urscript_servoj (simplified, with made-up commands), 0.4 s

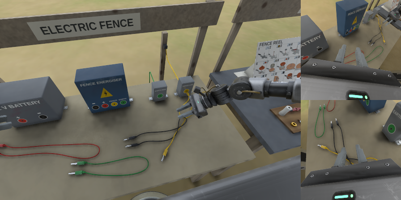R joints 70 64 -102 104 -24 21 -131, 474 -261 101, 14 78 -61, 98 -18 0, 30. L joints 13 95 -21 124 -27 16 -102, 459 373 297, 50 -65 -58, -79 -61 0, 30. Torso joints 837. Base. Camera 125 -19 679, 62 -16 -77, -25 -97 0
right: servoj([1.2143, 1.1151, -1.7725, 1.8085, -0.4223, 0.3584, -2.2849])
right: rq_move(184)
left: servoj([0.2283, 1.6611, -0.3691, 2.1646, -0.4785, 0.2797, -1.7782])
left: rq_move(186)
set_torso([0.837])
set_base([0.000, 0.000, 0.0000])

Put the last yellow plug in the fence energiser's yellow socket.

right: servoj([1.2815, 1.0106, -1.8271, 1.7510, -0.5754, 0.5223, -2.4758])
left: servoj([0.2281, 1.6598, -0.3680, 2.1639, -0.4802, 0.2799, -1.7786])
set_base([0.000, 0.000, 0.0002])
